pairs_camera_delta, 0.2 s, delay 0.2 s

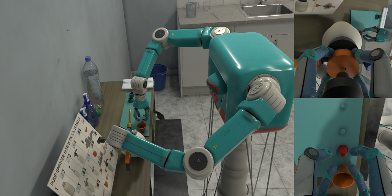R -26 107 1570, 7 85 52, 67 35 -66, 38, tips 0 -26 123, 25 0 123, 0 25 123, -26 0 123. L -81 183 1199, 9 21 97, -71 -67 22, 44, tips 0 28 122, 29 0 122, 0 -29 122, -29 0 122. Base. Camera 981, -8 -84 -53

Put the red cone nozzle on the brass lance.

R: position x=+2 y=+28 z=+18 rotation rx=+0.0 ry=-0.3 rz=-0.4 grip=-17 thumb thumb_x=+0 thumb_y=+12 thumb_z=+0 index index_x=-11 index_y=+0 index_z=+0 middle middle_x=+0 middle_y=-12 middle_z=+0 ring ring_x=+11 ring_y=+0 ring_z=+0 | L: position x=+0 y=-1 z=-1 rotation rx=+0.3 ry=+0.0 rz=+0.0 grip=-14 thumb thumb_x=+0 thumb_y=-29 thumb_z=-16 index index_x=-42 index_y=-1 index_z=-28 middle middle_x=+4 middle_y=+41 middle_z=-26 ring ring_x=+39 ring_y=-1 ring_z=-25 | base forward=+0 left=+0 turn_left=+0.0
